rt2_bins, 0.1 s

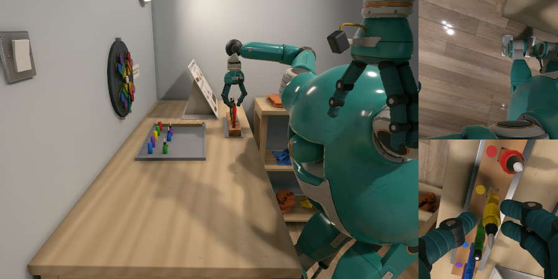R 153 -570 130, -4 -1 -100, 100 9 -4, 22, tips 0 -20 145, 12 19 147, -12 20 147. L 242 285 309, 0 0 -100, 0 -100 0, 126, tips 0 75 145, 12 -74 147, -12 -74 147. Base. Camera 580 645 441, -23 -91 -35, -97 25 0

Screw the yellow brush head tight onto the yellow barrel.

0 128 128 128 128 128 132 208 128 128 128 128 128 128 128 128 128 128 128 128 128 128 128 0 128 128 128 128 128 128 128 128 128 128 128 128
